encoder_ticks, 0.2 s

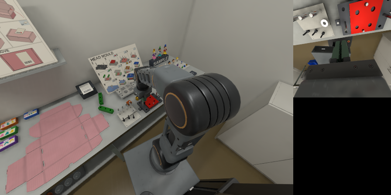R joints 6 -5 126 1 59 -19, 376 -29 137, 1 1 -100, 23 -97 -1, 3. Torso joints 367. Base. Head -27 49. Camera 9 131 611, 58 -30 -76, -45 -89 0
2112,1990,3480,2055,2717,1832,3,367,0,0,2048,1743,2607

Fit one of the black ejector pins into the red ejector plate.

2163,2068,3408,2051,2712,1783,0,367,0,0,2048,1743,2607
